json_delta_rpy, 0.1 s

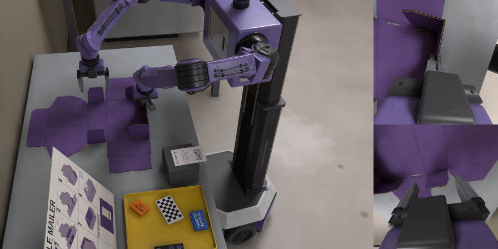R 602 -126 85, 0 0 -100, 99 -13 0, 94. L 417 -24 46, -5 -42 -91, -99 13 -1, 7. Base. Camera 664 1267 1147, -23 -69 -68, -95 30 2

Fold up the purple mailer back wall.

{"right": {"position": {"x": -1.9, "y": -1.1, "z": -7.2}}, "left": {"grip": 0.00}}
